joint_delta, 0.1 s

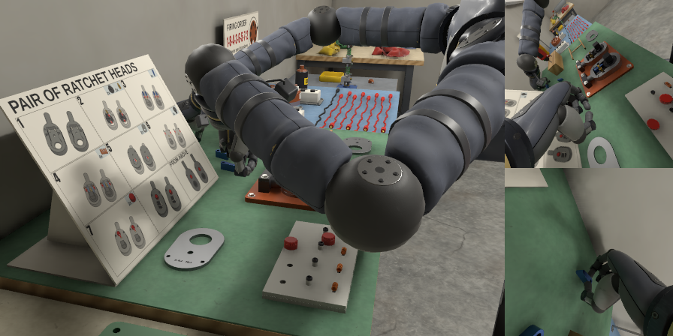R joints 90 15 -114 66 50 -64 52, 714 -154 15, 7 -49 -87, 99 14 0, 2, tips 18 34 106, 18 57 108, 7 43 68, -10 40 60, -21 40 54. L joints 51 62 -43 112 105 -81 -46, 430 223 103, -1 0 -100, 0 100 0, 0, tips 18 -38 106, 19 -56 108, 6 -43 74, -10 -40 66, -22 -39 60. Torso joints 687. Base. Camera 195 964 422, 27 -89 -37, -96 -29 0

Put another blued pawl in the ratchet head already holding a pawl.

R534517509540517481484498t500503499i501496498m500500498r500500499l500500498 L500501500501500500501501t500500500i500500500m500500500r500500500l500500500 B500500500
